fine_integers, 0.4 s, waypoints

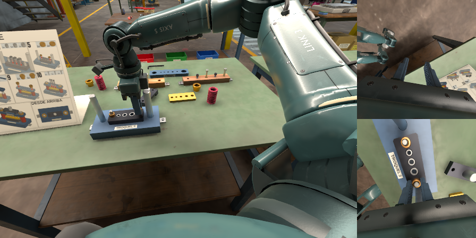R 497 -137 68, 0 -1 -100, 92 -40 0, 21. L 389 360 238, 0 0 -100, 94 34 0, 40. Base. Head -32 43. Camera 100 -44 380, 62 -39 -68, -53 -85 0
49668,-13685,6848,26216,17130,-110,2065,38891,36002,23822,-17951,-25711,-5,3989,0,0,0,-5580,7509

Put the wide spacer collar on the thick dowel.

49586,-13645,5916,26229,17150,-69,1059,38881,36013,23841,-17955,-25714,-5,3989,2,5,3,-5577,7507
